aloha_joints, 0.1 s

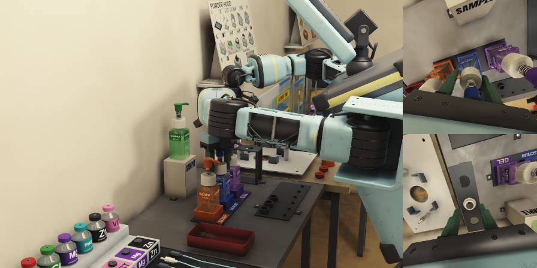R joints 131 45 -108 85 -78 84 -142, 573 -299 955, -1 1 -100, 1 100 1, 42. L joints 121 0 -99 70 97 -83 -142, 531 -53 914, 0 -1 -100, -52 -85 1, 53. Torso joints 404. Base. Camera -61 1424 1491, 39 -88 -28, -92 -40 -2
[2.108, 0.004, -1.721, 1.225, 1.694, -1.447, -2.486, 0.48, 2.294, 0.778, -1.885, 1.480, -1.370, 1.459, -2.475, 0.38, 0.404, 0.000, 0.000, 0.000]

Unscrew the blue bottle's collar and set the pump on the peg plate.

[2.109, 0.005, -1.721, 1.231, 1.692, -1.445, -2.479, 0.30, 2.295, 0.778, -1.885, 1.481, -1.370, 1.459, -2.474, 0.38, 0.404, 0.000, 0.000, 0.000]
